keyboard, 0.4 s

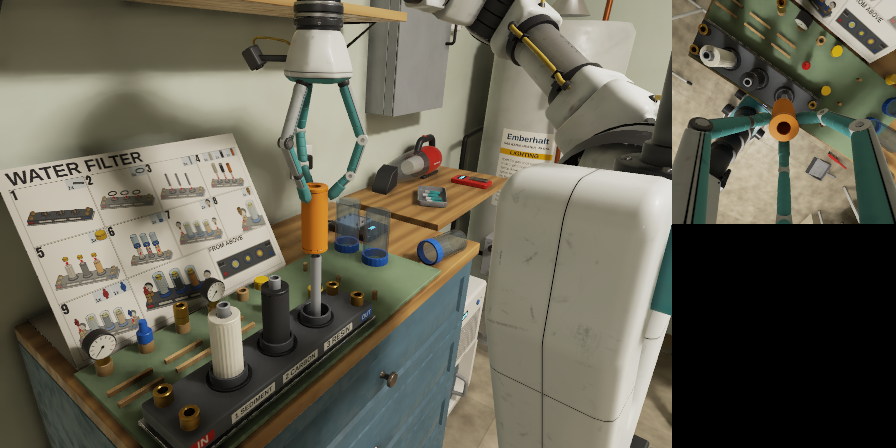R -22 181 568, 0 100 0, 55 0 83, 32, tips 0 -24 199, 21 12 199, -17 10 199. Base. Camera 433, 1 38 93, 100 -2 0

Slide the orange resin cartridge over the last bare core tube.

> d2 f19 w1 i1 x15 index 1 -1 0 middle -1 -1 0
